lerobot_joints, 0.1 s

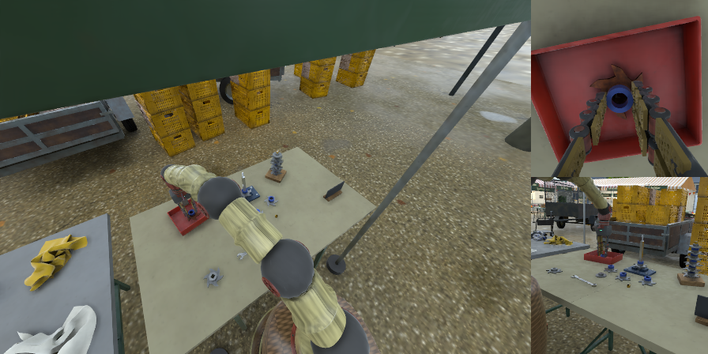R joints -33 48 19 52 0 60 12, 682 425 44, 0 0 -100, -36 93 0, 31. Torso joints 163. Base. Camera 58 177 856, 68 -18 -71, -25 -97 1
{"j1.pos": -33.0, "j2.pos": 48.1, "j3.pos": 18.8, "j4.pos": 52.2, "j5.pos": 0.1, "j6.pos": 60.3, "j7.pos": 11.9, "grip.pos": 24, "t1.pos": 162.9, "forward.pos": 0.0, "left.pos": 0.0, "turn_left.pos": 0.0}

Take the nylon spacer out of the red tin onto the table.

{"j1.pos": -33.1, "j2.pos": 44.9, "j3.pos": 19.0, "j4.pos": 54.3, "j5.pos": 0.3, "j6.pos": 61.0, "j7.pos": 12.6, "grip.pos": 0, "t1.pos": 162.9, "forward.pos": 0.1, "left.pos": 0.0, "turn_left.pos": 0.0}
